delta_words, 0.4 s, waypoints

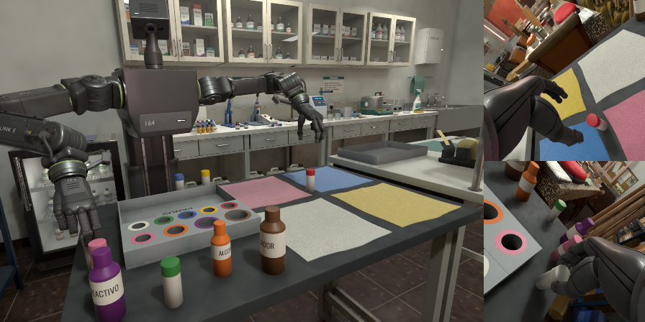R -303 253 471, 0 100 0, 60 0 -80, 23, tips 13 21 104, 21 56 105, 6 56 105, -8 34 50, -18 34 45. L 218 144 887, 0 100 0, -60 0 80, 60, tips 13 -4 105, 20 -76 106, 5 -76 105, -8 -34 56, -18 -33 50. Base. Camera 327, -1 23 97, 100 4 0

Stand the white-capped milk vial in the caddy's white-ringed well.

R up 16 close 15t501518495i498491497m499490497r500501498l500501498 L open 1t500500500i500500500m500500500r500500500l500500500
